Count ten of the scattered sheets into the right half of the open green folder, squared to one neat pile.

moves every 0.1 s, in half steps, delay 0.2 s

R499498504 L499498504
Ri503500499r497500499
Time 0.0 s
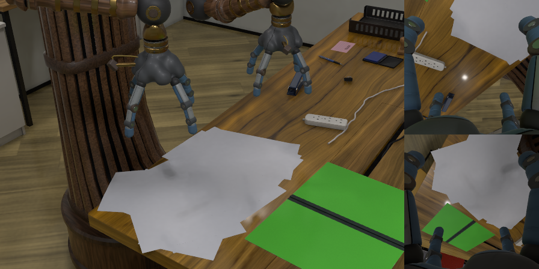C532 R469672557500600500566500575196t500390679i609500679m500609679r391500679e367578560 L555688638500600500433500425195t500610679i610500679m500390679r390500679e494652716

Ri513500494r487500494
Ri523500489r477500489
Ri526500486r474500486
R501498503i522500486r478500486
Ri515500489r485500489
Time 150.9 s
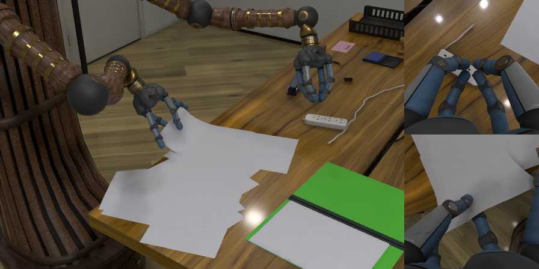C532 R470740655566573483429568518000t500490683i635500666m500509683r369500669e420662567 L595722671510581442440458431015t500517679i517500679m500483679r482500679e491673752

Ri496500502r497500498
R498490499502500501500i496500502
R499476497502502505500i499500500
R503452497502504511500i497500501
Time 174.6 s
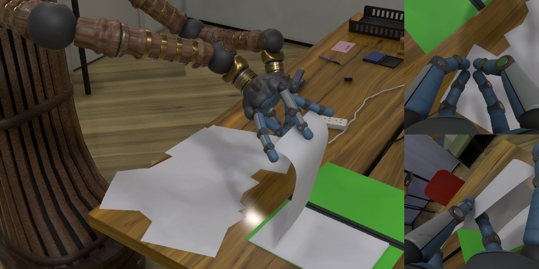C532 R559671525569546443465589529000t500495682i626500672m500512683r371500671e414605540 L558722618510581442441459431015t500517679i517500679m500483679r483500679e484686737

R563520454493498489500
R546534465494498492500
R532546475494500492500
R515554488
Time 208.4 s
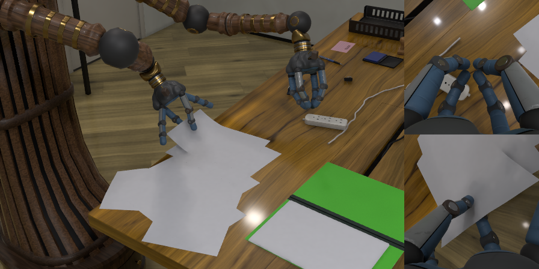C532 R484741656557573463438568540000t500491681i643500660m500508683r356500660e439640591 L586722659510581442440458432015t500517679i517500679m500483679r482500679e488677751

Ri492500506r508500506
Ri493500505r508500506
Ri493500505r507500505
Ri493500504
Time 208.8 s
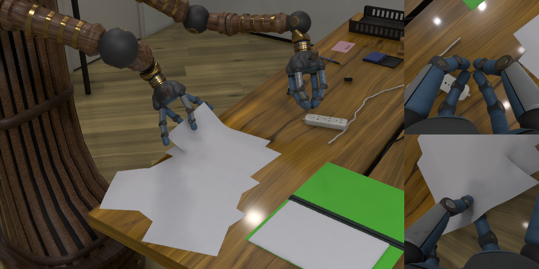C532 R484741656557573463438568540000t500491681i634500666m500508683r365500666e439640591 L586722659510581442440458432015t500517679i517500679m500483679r482500679e488677751

hold
Rr502500501
hold
R497496501r502500501
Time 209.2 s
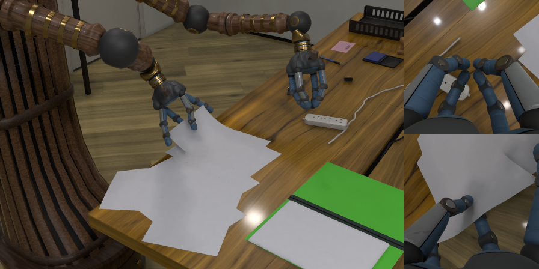C532 R484741656557573463438568540000t500492681i626500671m501509683r370500670e439640591 L586722659510581442440458432015t500517679i517500679m500483679r482500679e488677751

R497480501501500503500r502500501
R501460498504500508500
R504432495510500514500m498487494e501450462
R506408494512500519500
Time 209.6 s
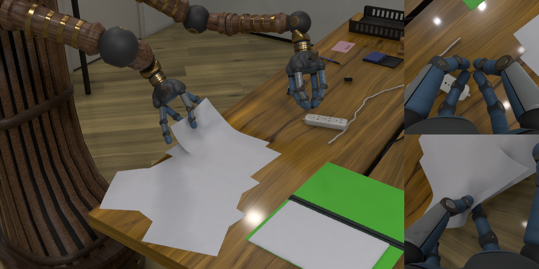C532 R484737656555575464437566540000t500492681i626500671m502508683r373500671e439637589 L586722659510581442440458432015t500517679i517500679m500483679r482500679e488677751

R515396488512500519500
R523394483512500519500
R531396479509500516500e489434454
R536400475507500511500e489440464
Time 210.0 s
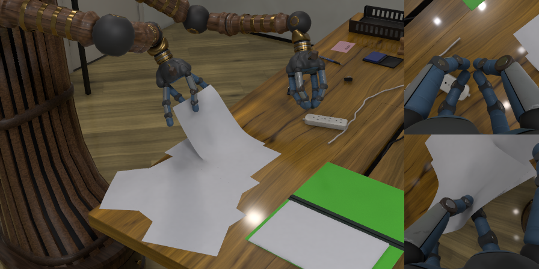C532 R486719655546584471429554545000t500491681i626500671m502508683r373500671e438626580 L586722659510581442440458432015t500517679i517500679m500483679r482500679e488677751

R544406471504500506500e490444469
R550410465
R554418460
R558424455497502497500
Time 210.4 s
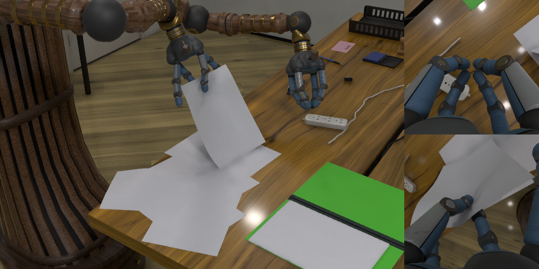C532 R497695648540588475425547547000t500492681i626500671m502507683r373500671e435610570 L586722659510581442440458432015t500517679i517500679m500483679r482500679e488678751

R560432449493502491500
R561440441492500487500e490466486
R560452432493500485500e486466480
R558462425493500485500
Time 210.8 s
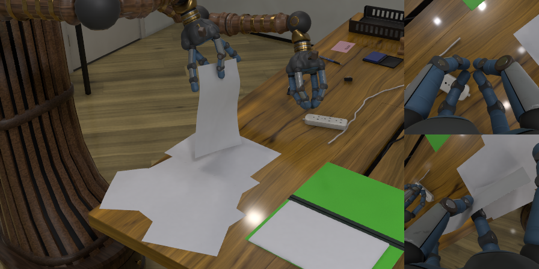C532 R511680636544585472428552546000t500492681i626500671m502507683r373500671e432601565 L586722659510581442440458432015t500517679i517500679m500483679r482500679e488677751

R553474421490500486500
R552480419490502486500
R545486414493502485500e482494473
R539490412493502485500
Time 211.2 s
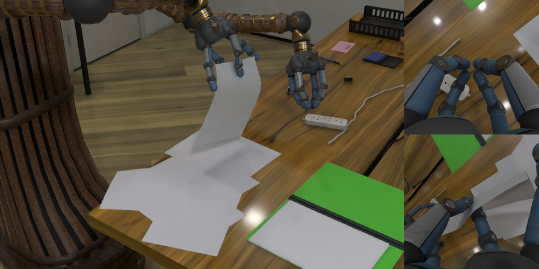C532 R523674621551579467433561543000t500492681i626500671m502507683r373500671e429597561 L586722659510581442440458432015t500517679i517500679m500483679r482500679e488677751

R535492406492504487500
R531494405491504488500
R530496402491504488500
R526496401492504487500e478502471
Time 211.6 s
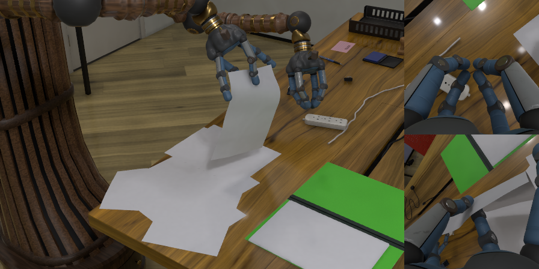C532 R533672598558571460441570540000t500492681i626500671m502508683r373500671e423596552 L586722659510581442440458432015t500517679i517500679m500483679r482500679e488677751

R526496401492504487500
R527496399491504488500
R527496399491504488500
R529496400491504488500
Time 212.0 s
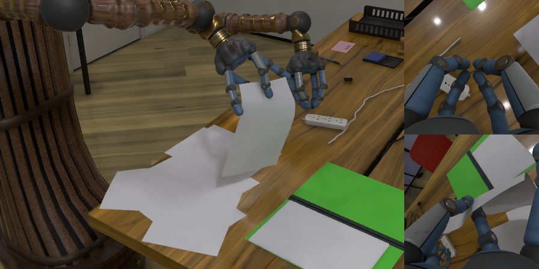C532 R539671579562564455448577538000t500492680i626500671m502508683r373500671e419596547 L586722659510581442440458432015t500517679i517500679m500483679r482500679e488677751

R531498401491504488500e490516486
R534498402494504487500e493520489
R538496403494504487500e499522496
R542498404491502488500
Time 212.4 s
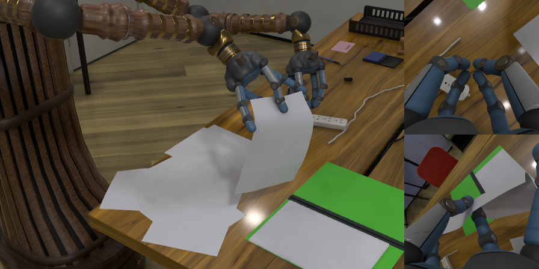C532 R548671553565555448456583534000t500492680i626500671m502508683r373500671e414600541 L586722659510581442440458432015t500517679i517500679m500483679r482500679e488677751

R549498409491502488500
R554502411491502488500
R559502415491500488500
R563502418493500489500e534544535
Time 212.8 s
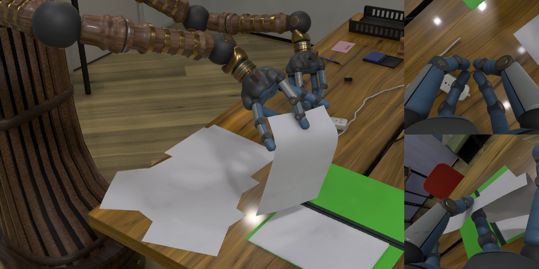C532 R558671535568548444463588530000t500493680i626500671m502508683r373500671e415604541 L586722659510581442440458432015t500517679i517500679m500483679r482500679e488677751

R564504427493500489500e542546549 Le505496493
R561508434493500489500e548554561
R550522448493500491500
R537534462494500492500
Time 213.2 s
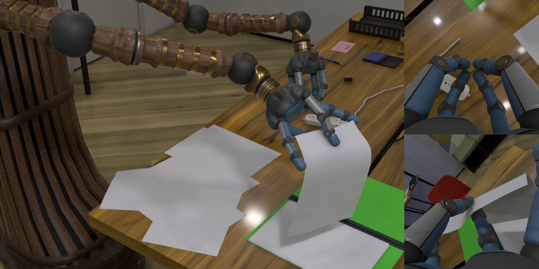C532 R572672517570541442469591526000t500493680i626500671m501508683r373500671e421612548 L586722659510581442440458432015t500517679i517500679m500483679r482500679e488677751

R528546474496500492500
R501556496497500497500
R467570527499498502500
R441568543504500506500
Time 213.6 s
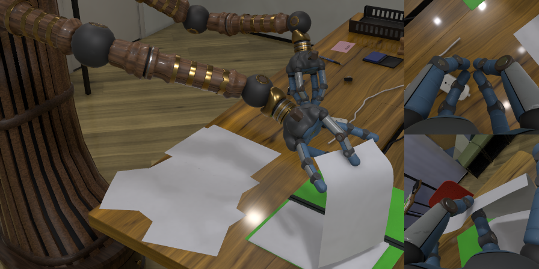C532 R581680508572536440473593523000t500493680i626500671m501508683r373500672e429624561 L586722659510581442440458432015t500517679i517500679m500483679r482500679e488677751

R430560554510500508500e469498455
R429556558511500510500
R431558558512500515500
R433564557514500515500
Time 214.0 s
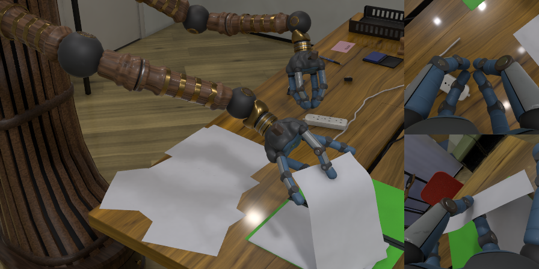C532 R567696519570542442468591527000t500492681i626500671m501508683r373500672e421626549 L586722659510581442440458432015t500517679i517500679m500483679r482500679e487677751

R437568554514500515500
R446578547513500517500
R458588536515500518500e508530513
R472592524515502518500
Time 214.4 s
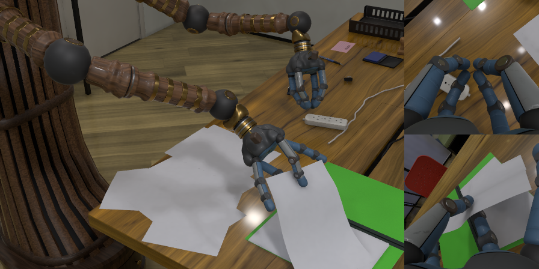C532 R554712531565555447458584534000t500492681i626500671m501508683r373500671e416629544 L586722659510581442440458432015t500517679i517500679m500483679r482500679e488677751

R485588512513500517500
R492574506512500515500
R493558502509500510500
R496540501506500506500
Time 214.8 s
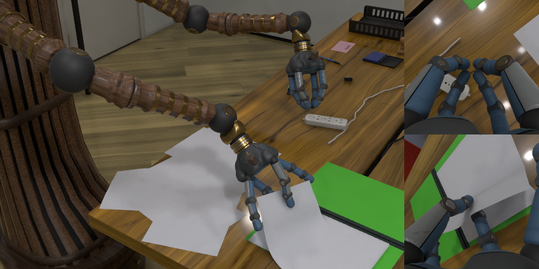C532 R550730534558566452449575542000t500491681i626500671m501507683r373500672e417635547 L586722659510581442440458432015t500517679i517500679m500483679r482500679e488677751

R496524501
R497510501501500503500
hold
hold
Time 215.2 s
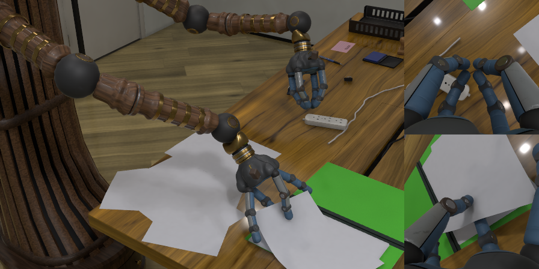C532 R550739534555570455446571545000t500491681i626500671m501507682r373500671e419641551 L586722659510581442440458432015t500517679i517500679m500483679r482500679e488677751

hold
hold
hold
R496496501
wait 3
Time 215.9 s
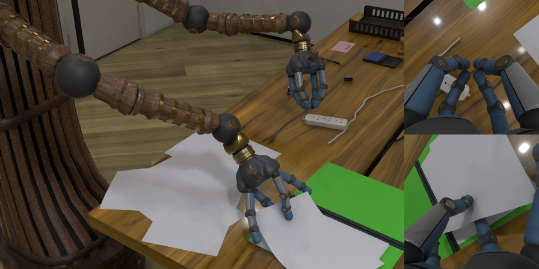C532 R550739534554571455445571545000t500491681i626500671m501507682r373500671e419640551 L586722659510581442440458432015t500517679i517500679m500483679r482500679e488677751

R496498499500494500500
R494498498500488500500
R493498495501488498500
R494498498501488498500
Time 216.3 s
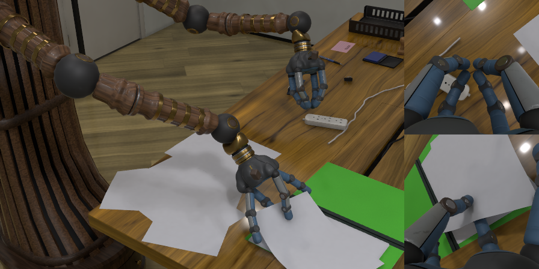C532 R549739534556571457443571542000t500491681i626500671m501507682r373500671e418640550 L586722659510581442440458432015t500517679i517500679m500483679r482500679e488677751

R495498496500486500500
R497498497502486501500
R496498499502488501500
R495496496500488500500
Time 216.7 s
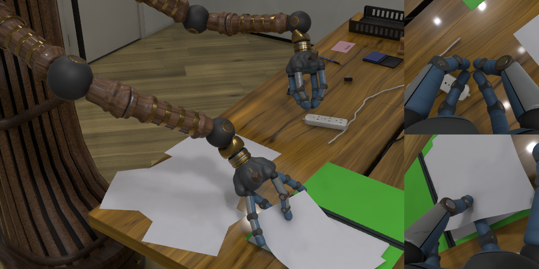C532 R549739534560570462440571537000t500491681i626500671m502507682r373500671e416640547 L586722659510581442440458432015t500517679i517500679m500483679r482500679e488677751

R495496496500486500500
R497496497501486498500
R497498497501488498500
R495498496500488500500
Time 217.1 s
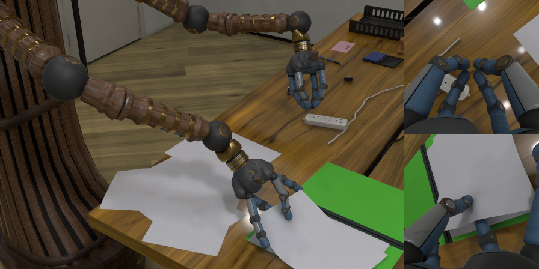C532 R549739533564570469436571530000t500491681i626500671m502507682r373500671e413638543 L586722659510581442440458432015t500517679i517500679m500483679r482500679e488677751

R495498496500486500500e503490499
R494498498500488500500
R496498499500492500500
hold
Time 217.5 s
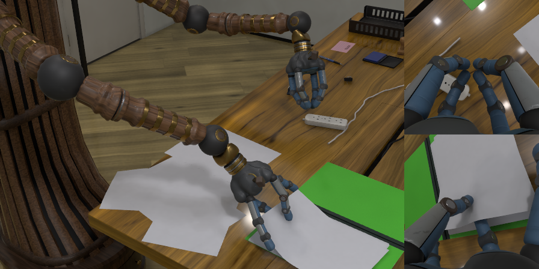C532 R549739533566570475434571525000t500491681i626500671m502507682r373500671e412637542 L586722659510581442440458432015t500517679i517500679m500483679r482500679e488677751

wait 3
R496498501
R495498502
hold
hold
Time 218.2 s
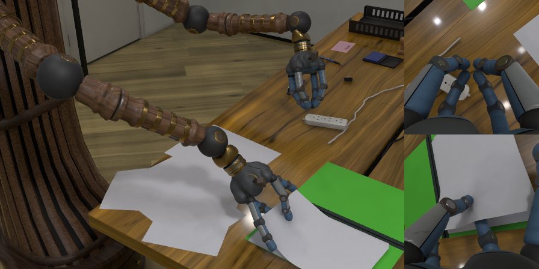C532 R549739533567570476433571523000t500491681i626500671m502507682r373500671e411636541 L586722659510581442440458432015t500517679i517500679m500483679r482500679e488677751

hold
R498500499502496501500
R498500499500490500500
hold
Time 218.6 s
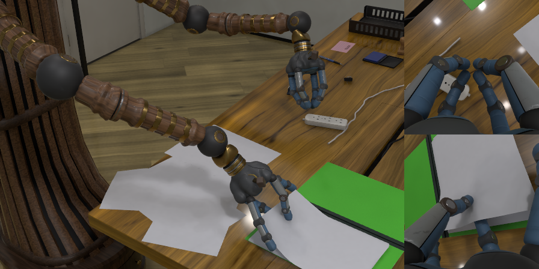C532 R549739533567571477433571523000t500491681i626500671m502507682r373500671e411636541 L586722659510581442440458432015t500517679i517500679m500483679r482500679e488677751

hold
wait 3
L495494502t500502500i502500500m500498500r498500500
Rt500500498i504500498m498497498r496500498 L493490508t500508500i508500500m500492500r493500500
R496494501t500483501i513500492m498516501r488500492 L489486513t500513500i513500500m500487500r487501500
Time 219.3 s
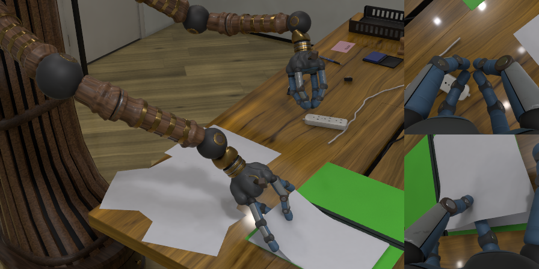C532 R549739533568571479432571520000t500491681i626500671m502507682r373500671e411636541 L586722659510581442440458432015t500517679i517500679m500483679r482500679e487677751

R496492501t500474499i518500488m498530498r484500489 L483482517t500516500i517500501m500483501r483501500e497496516
R486492504t500473498i514500489m498533496r486500489 L481480519t500517500i519500501m500481501r481500500
R474494508i508500493m500526498r491500492 L482478521t500515500i516500500m500484500r484500500
R454488511m500513499 L482478521
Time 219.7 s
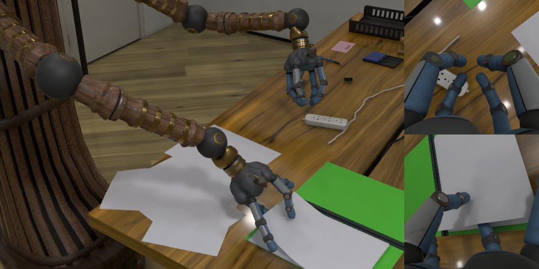C532 R549739533568570479432571520018t500477681i638500664m500515682r363500665e411635541 L584720662510581442440458432038t500530679i529500679m500472678r471500679e486678754

R438480519 L482478521
R431460522m500501499 L483478519
R431442527 L482480521
R434434532 L482480521
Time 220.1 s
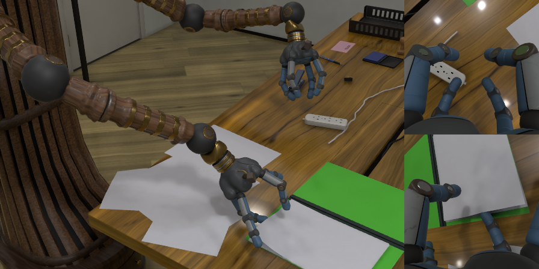C532 R540736536568570479433571520060t500460679i645500658m500540679r355500658e403633533 L581715667511581442440458432068t500544679i544500679m500456678r456500679e483678758

R436434537 L482480521
R438434538 L484480522
R440434538 L483480519e497492516
R444440538 L483480517
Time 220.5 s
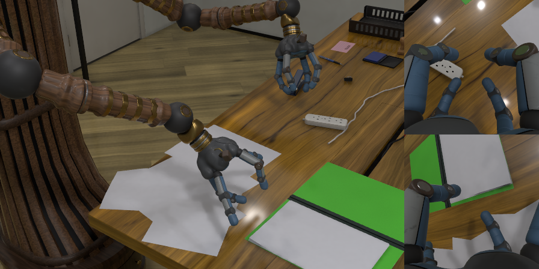C532 R524721544568570479433571520060t500460679i645500658m500540679r354500657e389622521 L577711673511581442440458431069t500545679i544500679m500456678r456500679e480679763

R453448532 L486484516
R465466522 L490488511
R479480512 L494492506
R490490505
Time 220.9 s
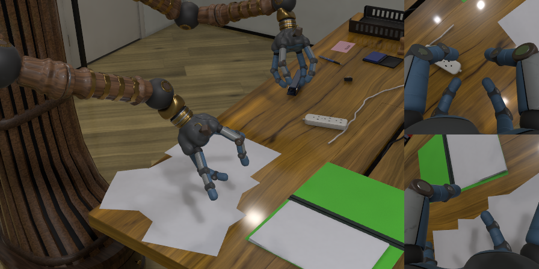C532 R513709551568570479433571520060t500460679i645500658m500540679r354500657e383615518 L574707676511581442440458432069t500545679i544500679m500456678r456500679e479679766

hold
hold
hold
R497498501
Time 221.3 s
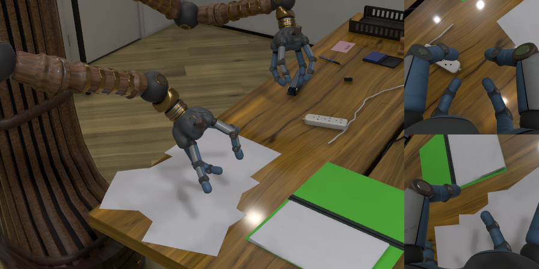C532 R512707552568571479432571520060t500460679i645500658m500540679r354500657e383614518 L574707677510581442440458432069t500545679i544500679m500456678r456500679e479679766

hold
R499498502
hold
hold
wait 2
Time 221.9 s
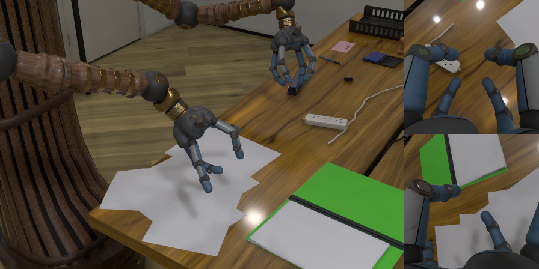C532 R512707553568571479432571520060t500460679i645500658m500540679r354500657e383614518 L574707677510581442440458432069t500545679i544500679m500456678r456500679e479679766

hold
hold
hold
hold
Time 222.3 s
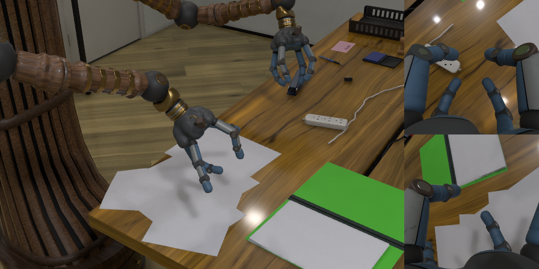C532 R512707553568571479432571520060t500460679i645500658m500540679r354500657e383614518 L574707677510581442440458432069t500545679i544500679m500456678r456500679e479679766

hold
hold
hold
hold
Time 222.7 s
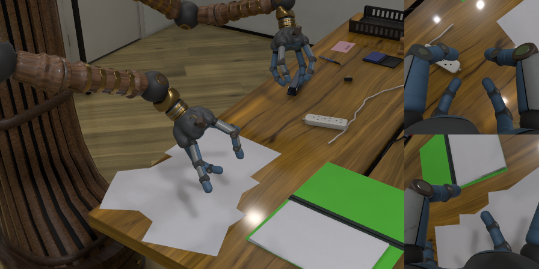C532 R512707553568571479432571520060t500460679i645500658m500540679r354500657e383614518 L574707677510581442440458432069t500545679i544500679m500456678r456500679e479679766

done
